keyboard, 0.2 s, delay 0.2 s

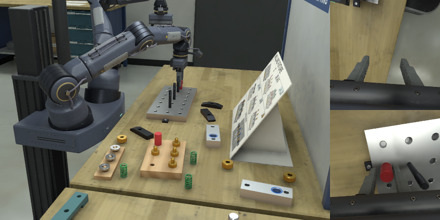R 76 507 1583, 0 100 0, -25 0 -97, 33. L -17 336 1750, -1 100 0, -100 -1 10, 61. Base. Camera 559, 1 38 93, 100 -1 0

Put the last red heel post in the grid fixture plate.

R> r39 s4
